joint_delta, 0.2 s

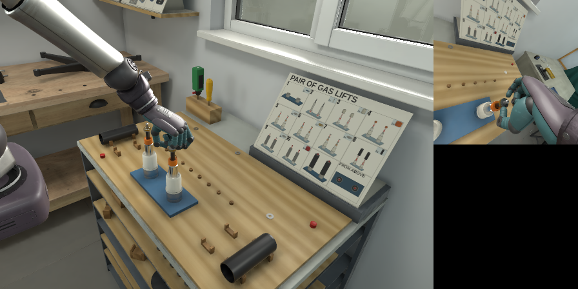R joints 46 14 44 125 109 -34 -83, 457 -101 198, 0 0 -100, 71 -70 -1, 14, tips 18 27 107, 17 67 108, 6 44 73, -10 41 63, -21 39 58. Torso joints 718. Base. Camera 101 -680 629, 57 64 -52, 77 -64 5

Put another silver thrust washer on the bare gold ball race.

R514483513490545497455500t500500500i500500500m500500500r500500502l500500502 B500500500
